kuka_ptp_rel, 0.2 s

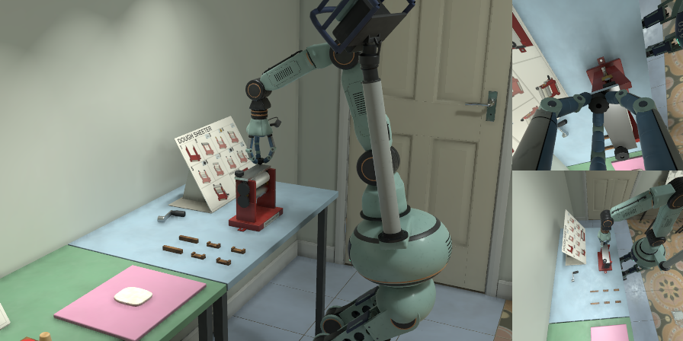R joints 8 1 109 2 60 -129, 387 -53 202, 0 0 -100, -50 86 0, 24, tips 0 -19 146, 18 11 146, -17 11 146. Torso joints 191. Base. Camera -283 1997 835, 30 -91 -30, -95 -31 -1

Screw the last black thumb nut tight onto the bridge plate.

PTP_REL {A1 0.18, A2 -0.05, A3 0.09, A4 0.03, A5 0.10, A6 23.82}
GRIP(9.1)
